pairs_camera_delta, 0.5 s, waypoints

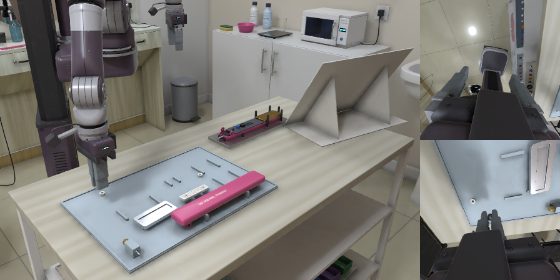R -261 99 939, -1 90 43, 68 32 -66, 11. L -136 -377 1559, 0 90 44, 34 41 -85, 94. Base. Camera 572, 0 -90 -43

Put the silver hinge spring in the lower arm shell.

R: position x=+73 y=-57 z=+69 rotation rx=+0.3 ry=+0.1 rz=-0.2 grip=-11 | L: position x=+0 y=+0 z=+0 rotation rx=-0.1 ry=+0.0 rz=+0.0 | base forward=+0 left=+0 turn_left=+0.1
